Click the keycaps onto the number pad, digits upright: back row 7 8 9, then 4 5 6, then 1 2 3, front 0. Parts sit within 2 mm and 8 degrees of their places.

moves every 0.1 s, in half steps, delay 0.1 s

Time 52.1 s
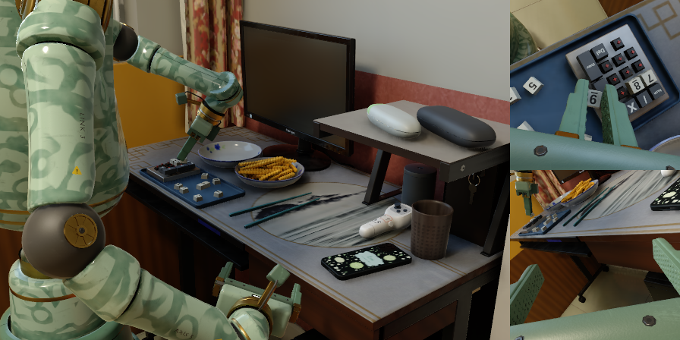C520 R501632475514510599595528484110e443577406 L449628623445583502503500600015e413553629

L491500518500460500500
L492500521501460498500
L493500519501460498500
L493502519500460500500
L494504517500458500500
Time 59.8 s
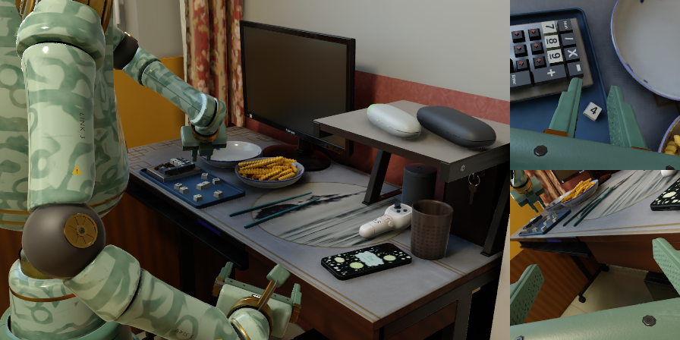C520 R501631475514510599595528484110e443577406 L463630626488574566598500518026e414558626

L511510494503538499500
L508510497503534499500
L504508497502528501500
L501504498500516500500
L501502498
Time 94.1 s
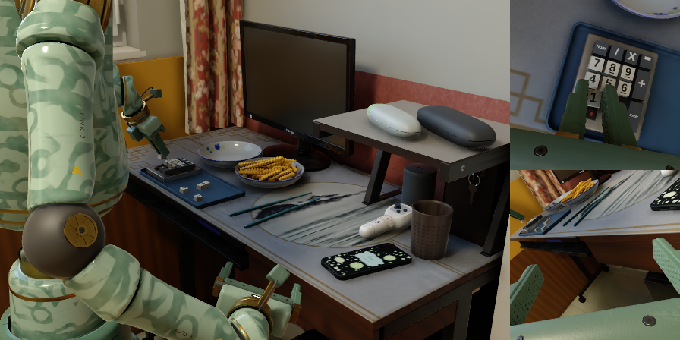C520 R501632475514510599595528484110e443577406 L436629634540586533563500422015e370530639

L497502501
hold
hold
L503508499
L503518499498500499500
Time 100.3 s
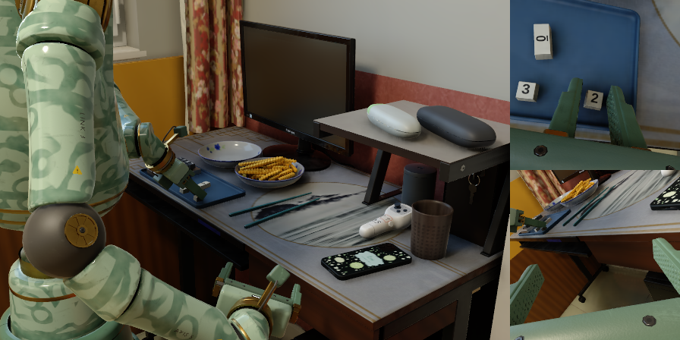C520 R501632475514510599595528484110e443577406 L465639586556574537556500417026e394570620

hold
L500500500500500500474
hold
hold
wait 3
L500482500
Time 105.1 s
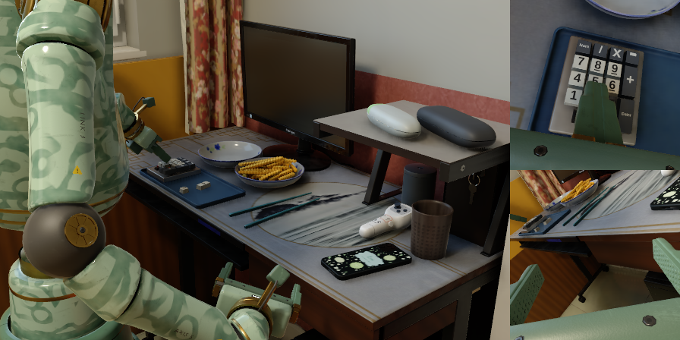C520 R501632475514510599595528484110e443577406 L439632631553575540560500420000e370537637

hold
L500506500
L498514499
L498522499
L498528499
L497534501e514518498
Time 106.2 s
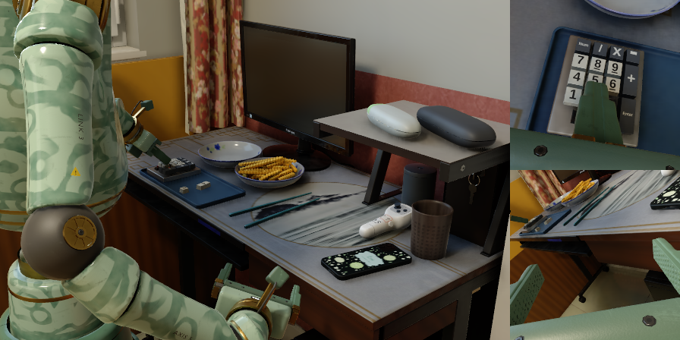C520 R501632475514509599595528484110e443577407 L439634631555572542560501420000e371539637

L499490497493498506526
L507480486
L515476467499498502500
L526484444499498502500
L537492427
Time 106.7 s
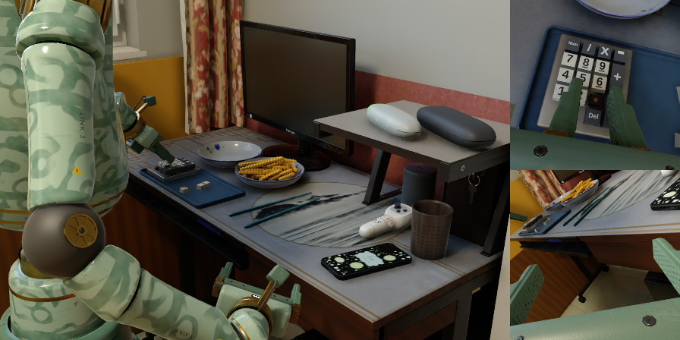C520 R501632475514510599595527484110e443577406 L441631626553574541561500421026e372538637

L544498417500498500500
L544502410500496500500
L541508413
L538512425500498500500
L527512448
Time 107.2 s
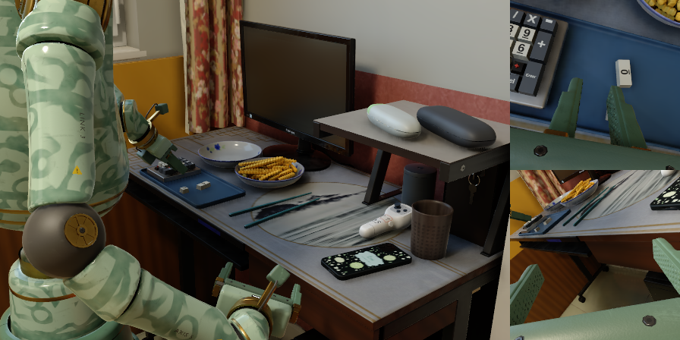C520 R501632475514510599595528484110e443577406 L452631605552575542562500422026e381554632

L515508467e523526484
L507504486
L503502495
hold
hold
hold
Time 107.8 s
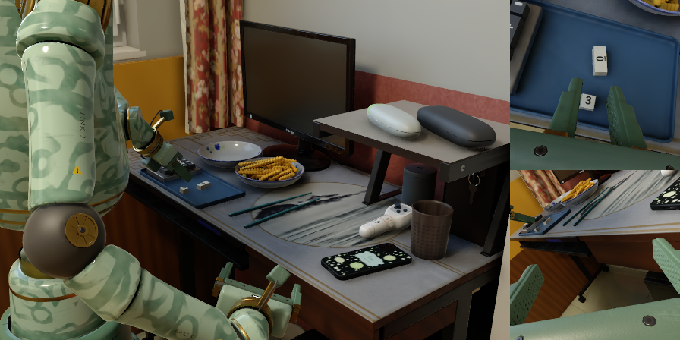C520 R501632475514510599595528484110e443577406 L455632599552575542563500422026e386561628

hold
L499500502
hold
L499500502
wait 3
L499516502
L497530501
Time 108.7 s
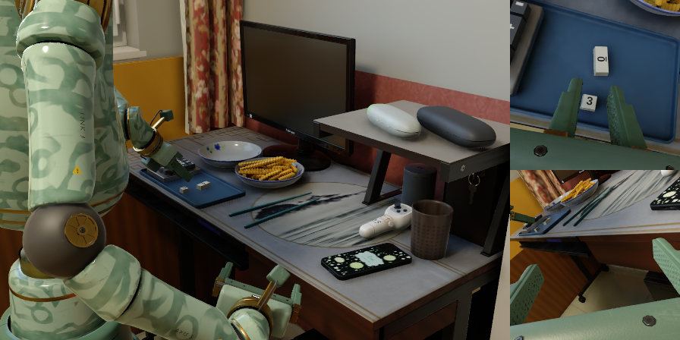C520 R501632475514510599595528484110e443577406 L455633599552575542563500422026e385561628

L498530499498500499500
L498522499
L500512500
L500506500
L500502500
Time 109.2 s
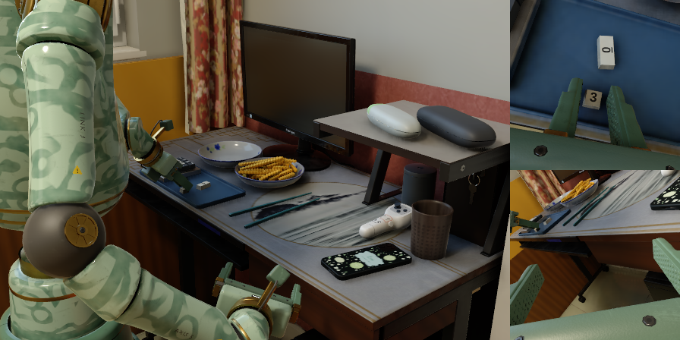C520 R501632475514510599595528484110e443577406 L455639599552575541563499422026e386563626

hold
L498500499500500500474
hold
hold
hold
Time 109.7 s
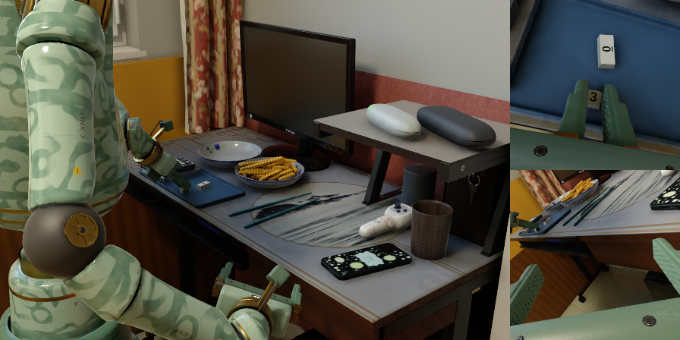C520 R501632475514510599595528484110e443577406 L455639599552575541563499422015e386563626

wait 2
L500482500
L499464502
L494454513
L489454528
L480464548500502500500
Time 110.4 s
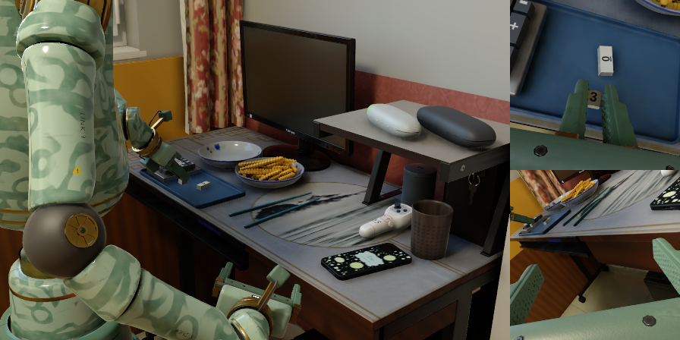C520 R501632475514510599595528484110e443577406 L454632601552575541563499422015e384560628

L471478562
L465490574500502500500
L463498578
L465502574500502500500
L469506565
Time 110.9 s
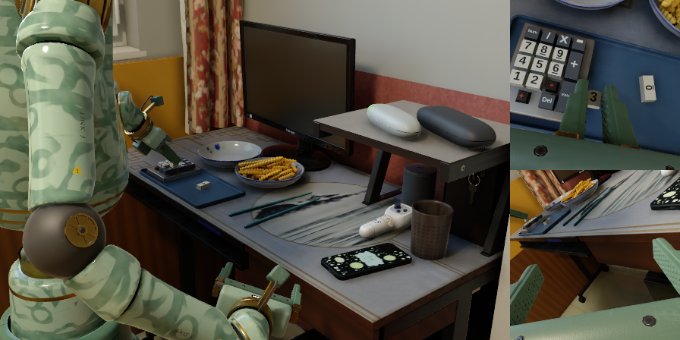C520 R501632475514510599595528484110e443577406 L446628618552575541562499421015e376545636

L478506547
L486506529502502501500
hold
L496500503500500500500
hold
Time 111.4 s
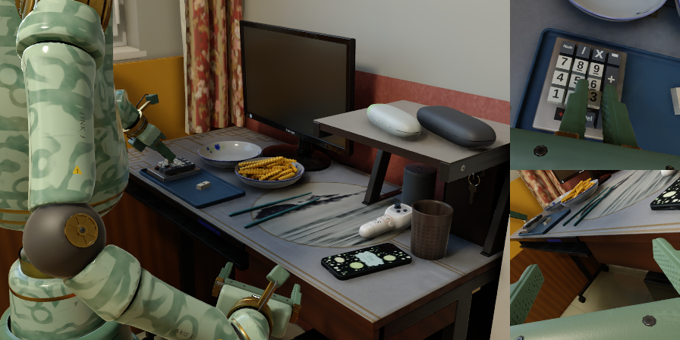C520 R501632475514510599595528484110e443577406 L442630627553575540561500420015e371538637

hold
L500500500
hold
L500504500
L500514500501502498500
L500520500
L501516498
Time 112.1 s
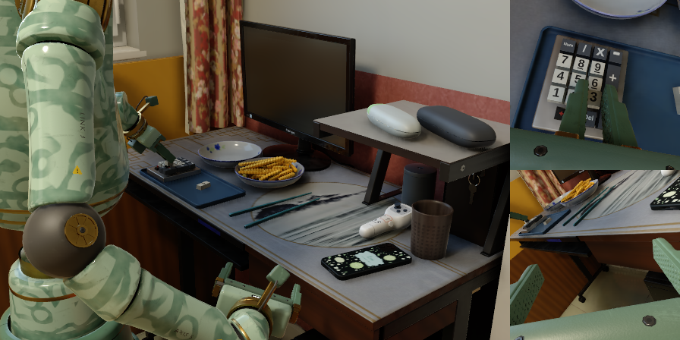C520 R501632475514510599595528484110e443577406 L442632627553574540560500420015e372539637

L501510498
hold
L500502500502500501510
L500500500500500500507
hold
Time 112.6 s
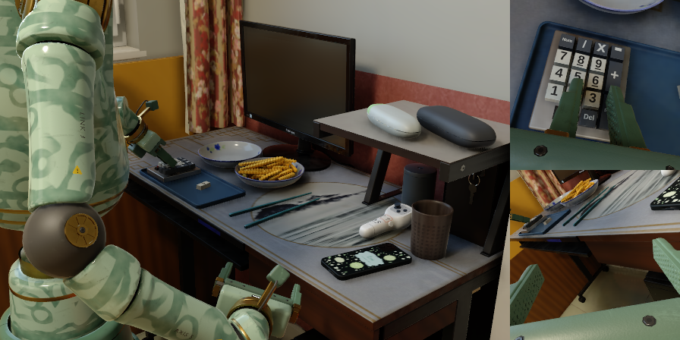C520 R501632475514510599595528484110e443577406 L442634627553574540560500420025e372541636

hold
L500498500
L500494500
L500492500502502501478
hold
L500498500500500500500
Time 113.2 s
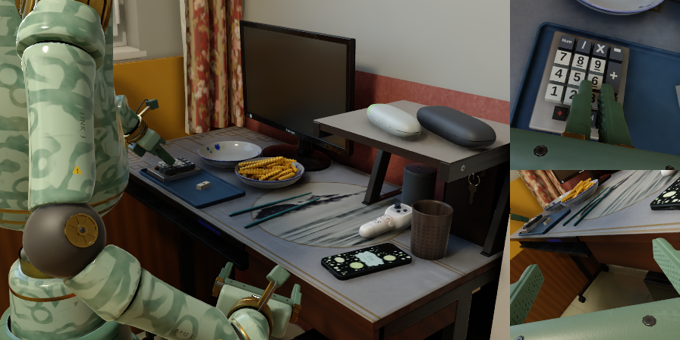C520 R501632475514510599595528484110e443577406 L442633627554574540560500420000e372540637

hold
L499502502
L499510502
L500518500
L501524498
L497532496
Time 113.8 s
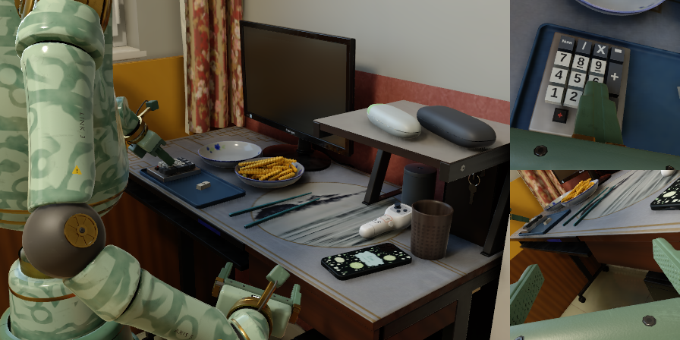C520 R501632475514509599595528484110e443577406 L442634627554573541560500420000e372541636

L494536499
L492538498
L490538498
hold
hold
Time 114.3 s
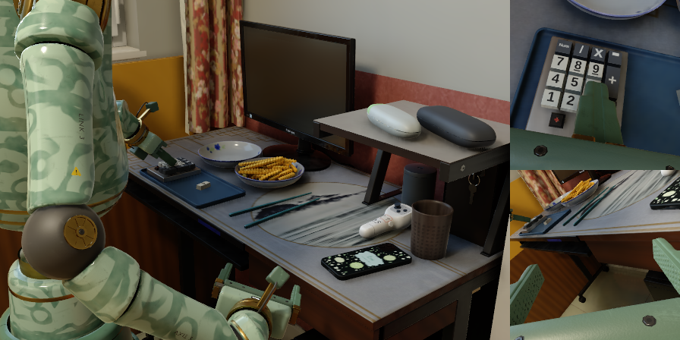C520 R501632475514509599595528484110e443577407 L443634627556571542560500420000e373543636

L488514497491492509500
L488492497491482509540
L498482499492472507540
L509476495496466505540e522510501
L511482490496462505515
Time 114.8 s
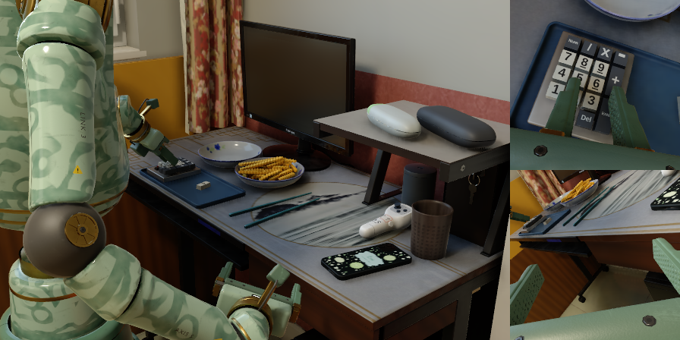C520 R501632475514510599595528484110e443578406 L442632627547575546571500429040e373543636

L515490487496462503500
L516498485496462503500
L517500484496462503500
L519500483496460503500
L519500483497460501500
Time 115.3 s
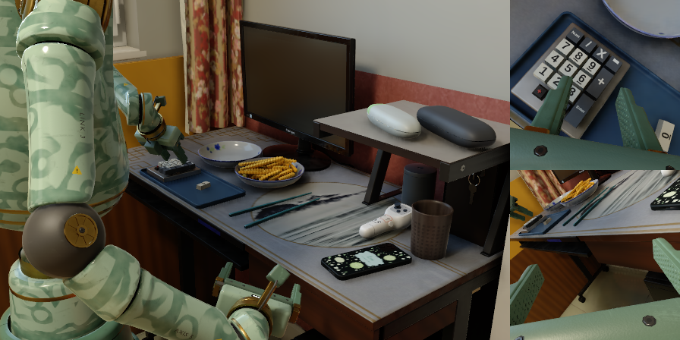C520 R501632475514510599595528484110e443577406 L446630623527578557590500457045e381551634

L518500484497462501500
L517500482496464500500
L517500482496462500500
L517500482497462501500
L519500483497462501500
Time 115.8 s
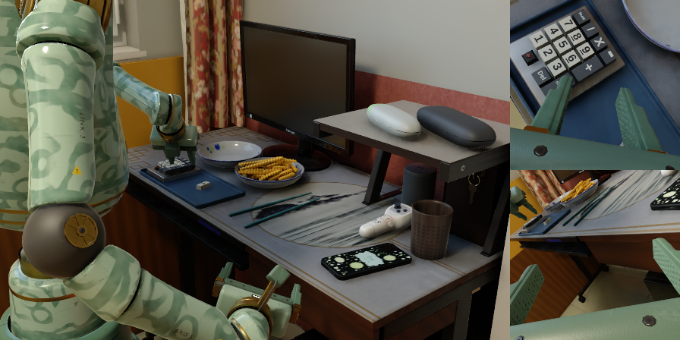C520 R501632475514510599595528484110e443577406 L451630619506580560600500490045e390563627

L519500483496462500500
L517500484496462500500e538526471
L517500482496462498500
L519500483496462498500
L517502482496462498500
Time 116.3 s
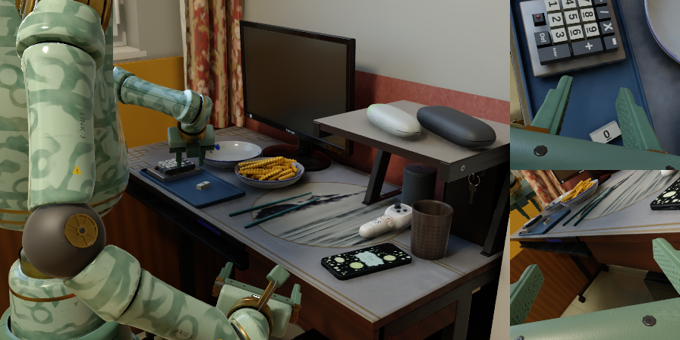C520 R501632475514510599595528484110e443577406 L456630614486582555597500525045e400571619

L517500482496462498500
L518500480496462498500e542504482
L518502480496462498500e547490494
L517504482496462498500e547482500
L517506484497462496500e543482503
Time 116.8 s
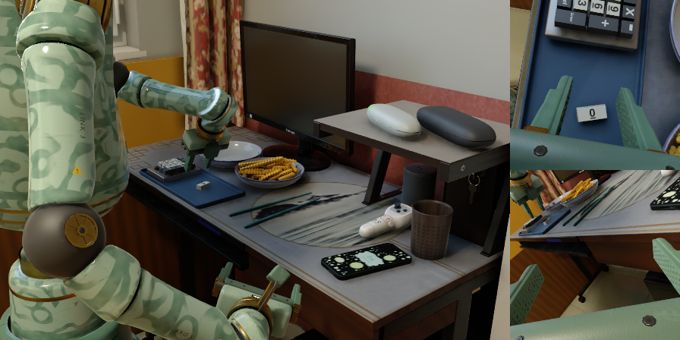C520 R501632475514510599595528484110e443577406 L461631610469584545583500556045e410574613

L514510484497464496500e539482503
L510510489497468496500e530484503
L506508492497474496500e517490501
hold
L501502498500496500500
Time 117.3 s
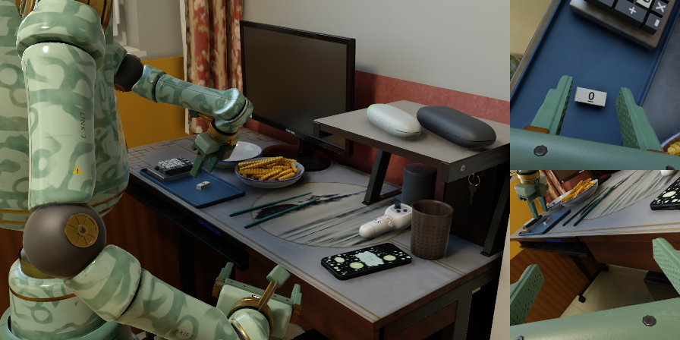C520 R501632475514510599595528484110e443577406 L464633607461586533564500577045e419570613

hold
hold
L496516503498502499500
L496530503
L497530501
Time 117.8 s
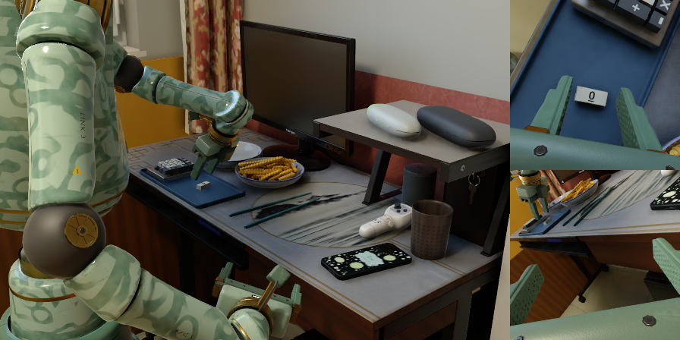C520 R501632475514510599595528484110e443577406 L464635607460586532564500577045e419570613

L500522500
L500514500
hold
hold
L500500500
L500500500500500500460
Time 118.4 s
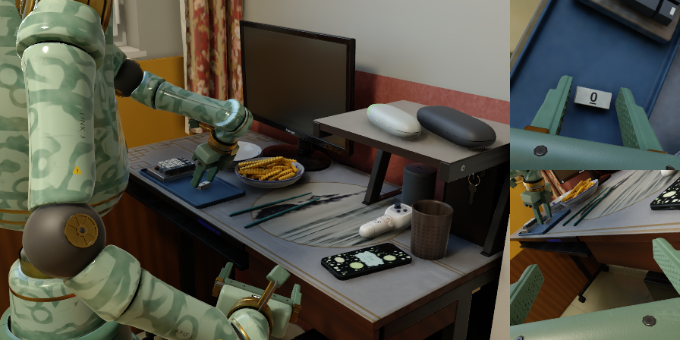C520 R501632475514510599595528484110e443577406 L464639607461586532564500577045e419572610

L498500499500500500460
L498500499500500500462
hold
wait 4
L499482502500508500500
L499464502500516500500
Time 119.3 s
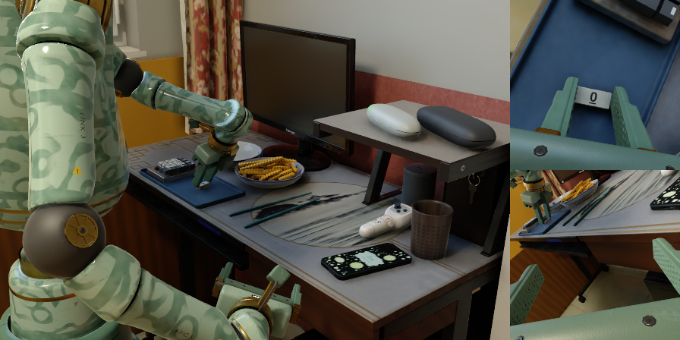C520 R501632475514510599595528484110e443577406 L464640607461586532564500577034e419572610

L497452505500526500500
L491454509499534502500
L485464513499538502500
L481476517500538500500
L475490519500536500500
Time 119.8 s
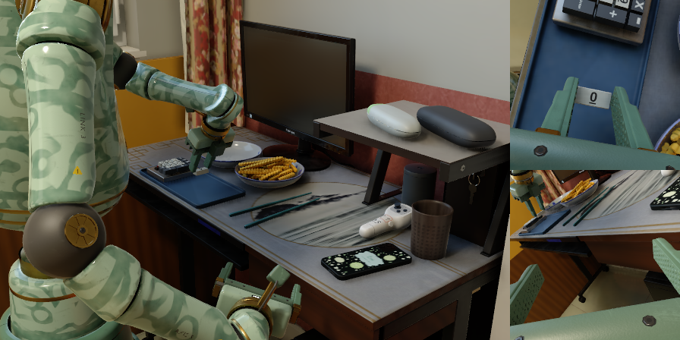C520 R501632475514510599595528484110e443577406 L462629609470586541581500559034e414569617

L474496519500536500500
L475500521502538501500
L475500521502538501500
L473500520499538502500
L474500519500538500500
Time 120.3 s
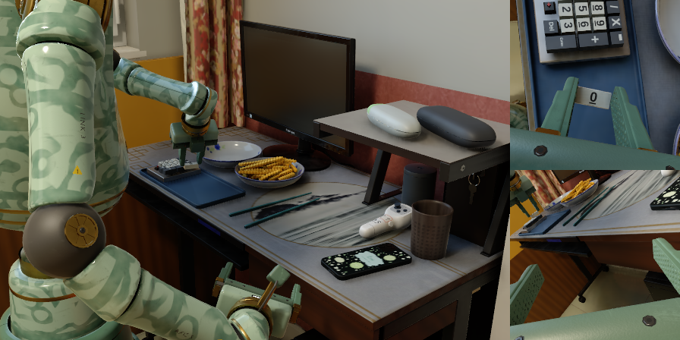C520 R501632475514510599595528484110e443577406 L456628614485586549596500529034e402566623

L474500519500538500500
L475500521500538500500
L475500521500538500500
L475498521500538500500
L474498519500538500500
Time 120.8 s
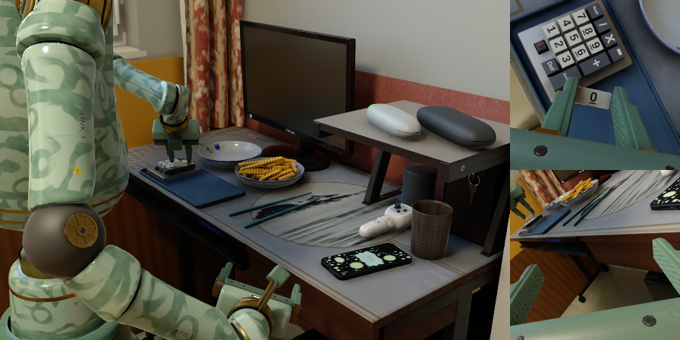C520 R501632475514510599595528484110e443577406 L449628619502586551600500494034e390559630

L474500519499536502500
L474500519498538499500
L474500519498538499500
L474498519500538500500
L472500518500538500500
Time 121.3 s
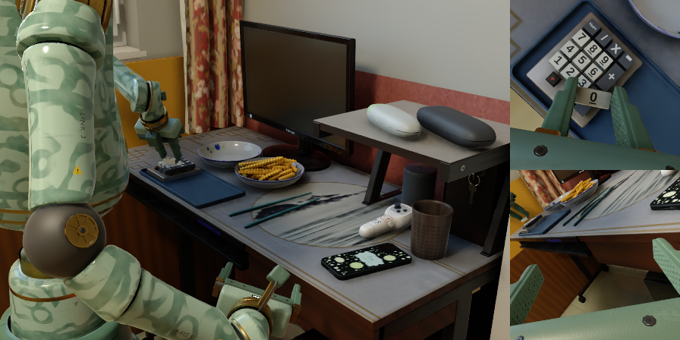C520 R501632475514510599595528484110e443577406 L442628624520586547592500461034e379547635

L474500519500538500500
L474502519500538500500
L475504515500538500500
L479506512500536500500
L485506508500532500500
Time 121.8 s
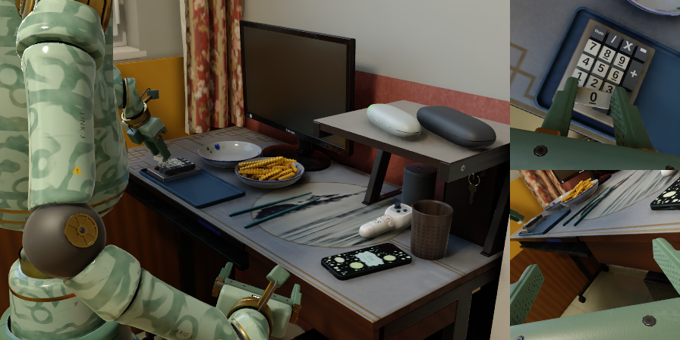C520 R501632475514510599595528484110e443577406 L436629628534586538574501432034e370535638

L490506506499524502500
L496502503499514502500
hold
hold
L500510500499498497500
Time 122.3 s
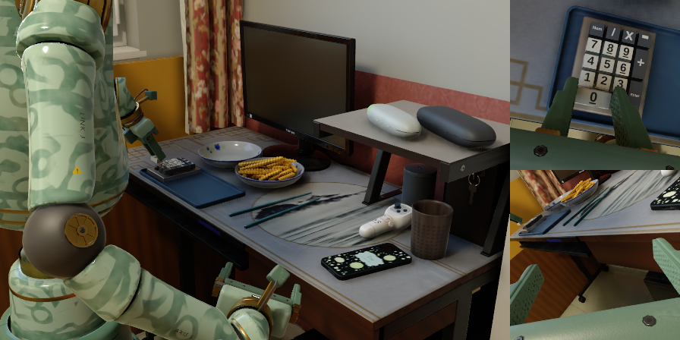C520 R501632475514510599595528484110e443577406 L433630630540586531560501420034e367530638

L502518501
L502520501499500497500
L500514500
L500508500
L500504500500500500510
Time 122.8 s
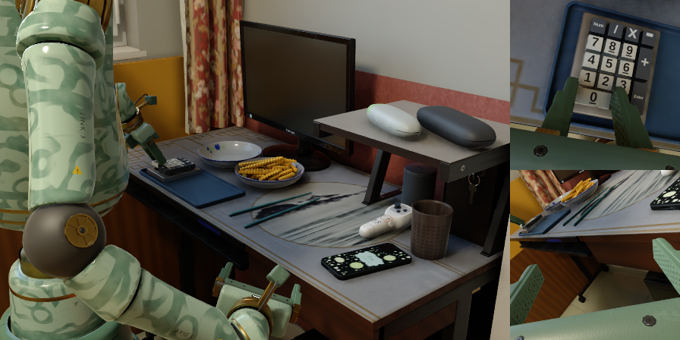C520 R501632475514510599595528484110e443577406 L434633630541586531560499420034e368533638

L500502500500500500507
hold
hold
hold
L500494500
L500492500500500500460
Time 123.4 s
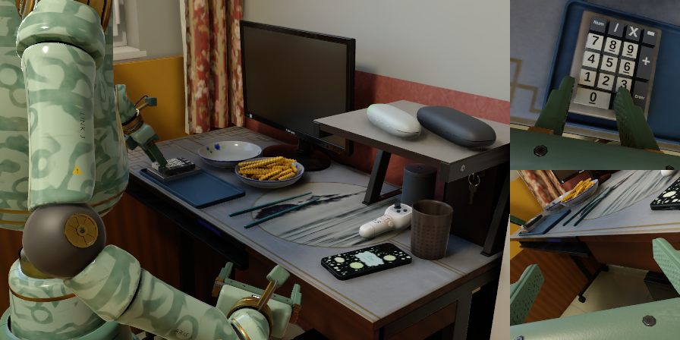C520 R501632475514510599595528484110e443577406 L434634630541586530560499420041e368533638

L502492501
hold
hold
L500502500
L500506500
L498514499
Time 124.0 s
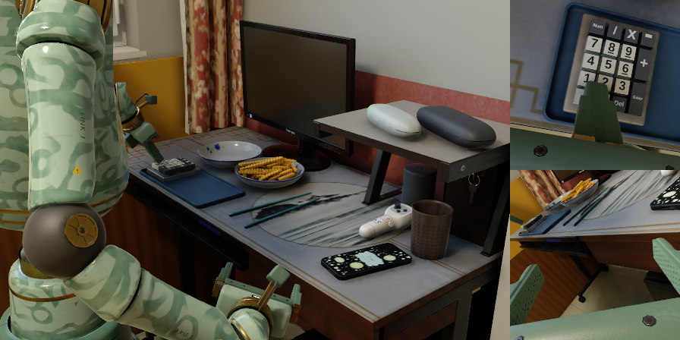C520 R501632475514510599595528484110e443577406 L434633630541586531560499420000e368532638

L498522499
L498532499
L498540499
L498542499
L497544501
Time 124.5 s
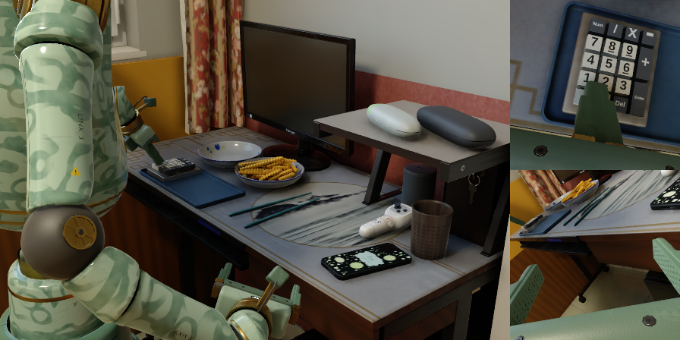C520 R501632474514509599595527484110e443577407 L434634630543584532560500420000e369534637

hold
hold
L498516499497498501500
L500492500502500496500
L511478501505500489500
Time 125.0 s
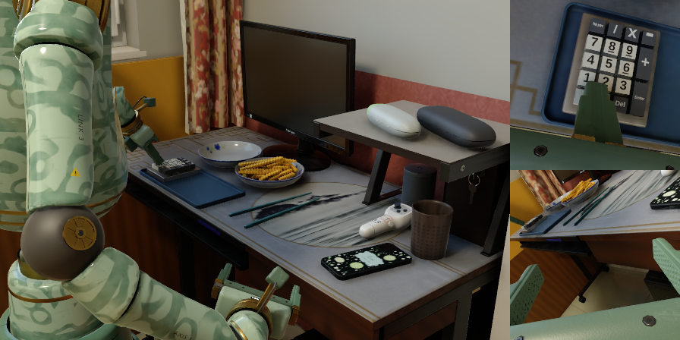C520 R501632475514509599595528484110e443578406 L434634630543584533560500420000e368534637

L521472503512500484500
L523480502512500484500
L521490503510500487500
L512496503506500492500
L504498500
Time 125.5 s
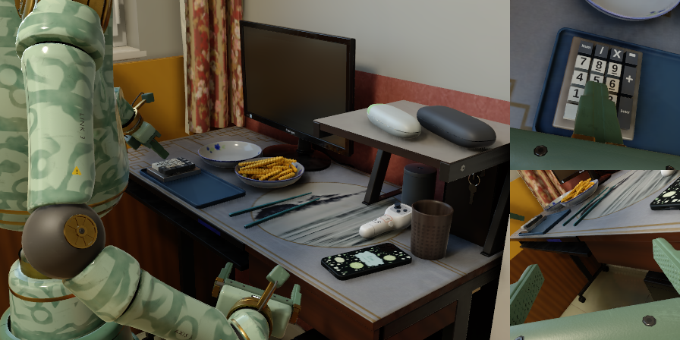C520 R501632475514510599595528484110e443577406 L438630631553575539560500420000e368535637

hold
hold
L500512500
L498520499
L498516499
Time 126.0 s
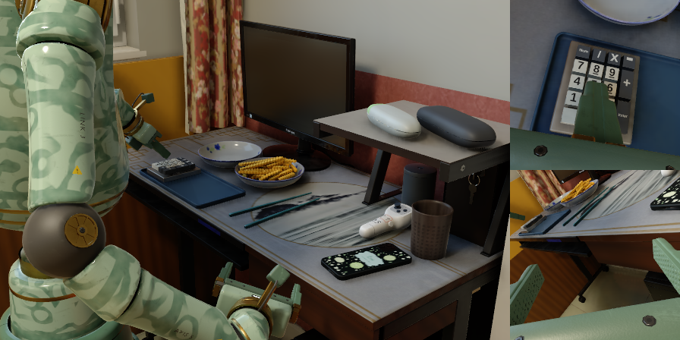C520 R501632475514510599595528484110e443577406 L439630631554574540560499420000e368537637

L500508500
L500508500
L500512500
L500522500
L500530500
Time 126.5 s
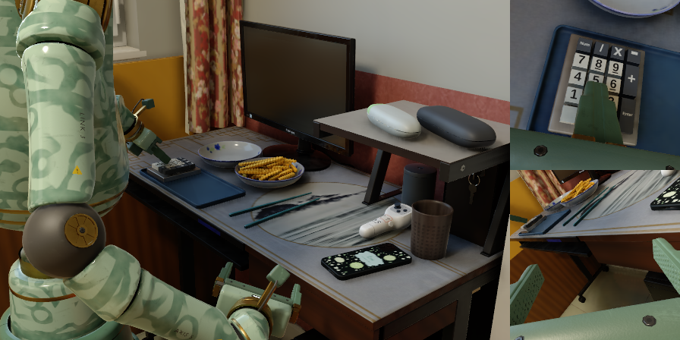C520 R501632475514510599595528484110e443577406 L439634631554574540560499420000e369539636

L498538499499500502500
L497542501
L497544501
hold
hold
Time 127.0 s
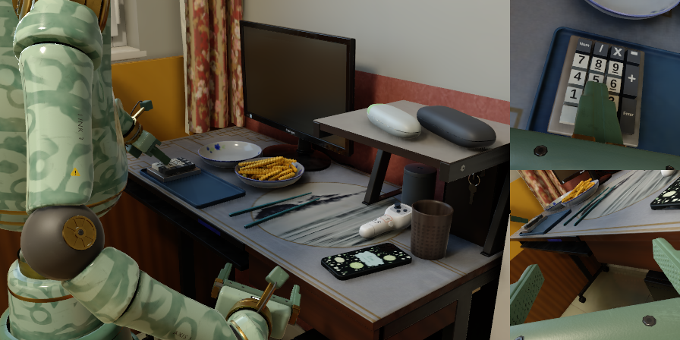C520 R501632474514509599595527484110e443577407 L439634631556571543560501420000e369541636

L500514500
L498486499492498507540
L496464494496494505540
L493444486500486500540
L490428475502476496540
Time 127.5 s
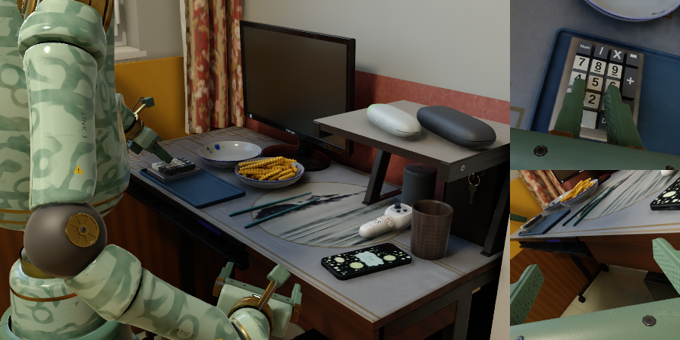C520 R501632476514510599595528484110e443578406 L439631631553574542562500421036e368538637

L489418473502468496540
L489428477504470497536
L492450483504476497500
L495474491503486499500
hold
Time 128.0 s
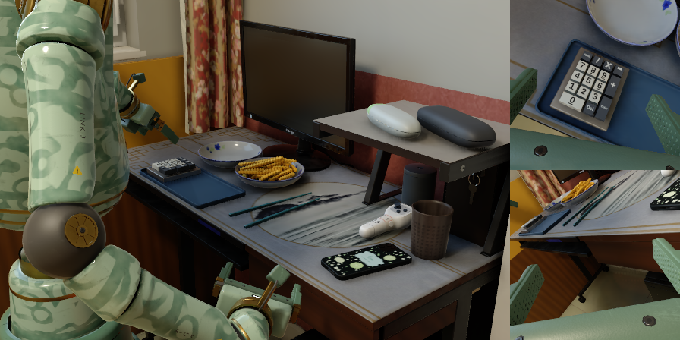C520 R501632475514510599595528484110e443577406 L436614625544572554578500438110e368535637

hold
hold
hold
hold
hold
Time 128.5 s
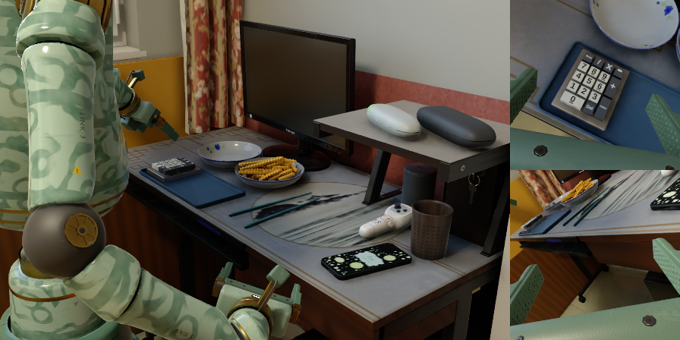C520 R501632475514510599595528484110e443577406 L436612624542571556580500439110e368535637

hold
hold
hold
hold
hold
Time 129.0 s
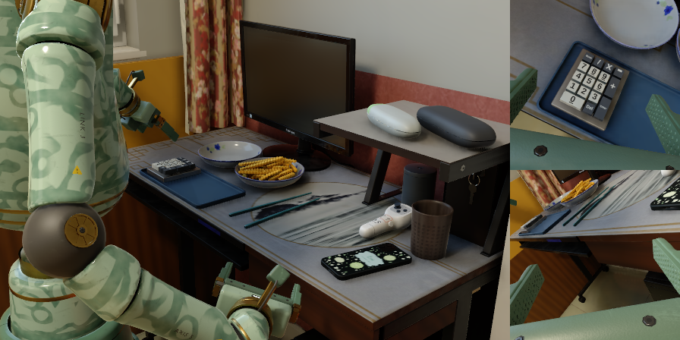C520 R501632475514510599595528484110e443577406 L436613624542571556580500439110e368535637

done
